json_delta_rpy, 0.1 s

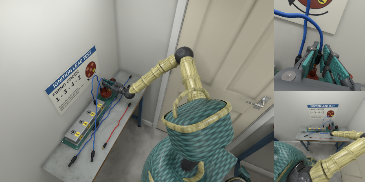R 890 -118 150, 93 38 -1, 38 -93 0, 14. Base. Camera 32 272 1129, 49 -42 -76, -62 -78 3

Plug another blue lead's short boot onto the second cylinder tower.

{"arm": {"position": {"x": 0.6, "y": 0.1, "z": -1.8}, "rotation": {"roll": 0.0, "pitch": 0.0, "yaw": -0.2}, "grip": 0.00}}
